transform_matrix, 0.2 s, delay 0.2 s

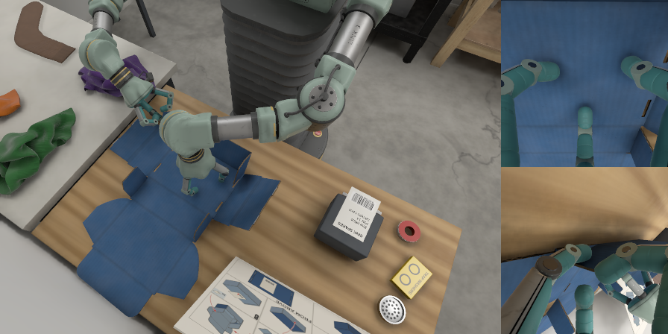R 481 -168 26, 3 69 -72, 4 72 69, 9, tips 0 0 147, 16 10 108, -16 9 108. L 576 33 15, 0 1 -100, -48 88 1, 67, tips 0 49 146, 32 -18 144, -33 -18 144. Base. Camera 765 308 731, -36 -23 -90, -51 86 -1
right matrix: -0.999 0.037 0.031 0.481 0.048 0.720 0.692 -0.168 0.003 0.693 -0.721 0.026; gripper: 0.009; thumb: 0.000 0.000 0.147; index: 0.016 0.010 0.108; middle: -0.016 0.009 0.108
left matrix: -0.879 -0.476 0.001 0.576 -0.476 0.879 0.010 0.033 -0.006 0.008 -1.000 0.015; gripper: 0.067; thumb: 0.000 0.049 0.146; index: 0.032 -0.018 0.144; middle: -0.033 -0.018 0.144
base: 0.000 0.000 0.000

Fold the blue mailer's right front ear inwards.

right matrix: -0.993 -0.085 -0.085 0.526 -0.120 0.710 0.694 -0.133 0.002 0.699 -0.715 0.052; index: 0.016 0.009 0.109; middle: -0.016 0.009 0.109
left matrix: -0.880 -0.474 -0.003 0.574 -0.474 0.880 -0.001 0.033 0.003 0.000 -1.000 -0.003; gripper: 0.081; thumb: 0.000 0.049 0.147; index: 0.041 -0.024 0.147; middle: -0.042 -0.025 0.146
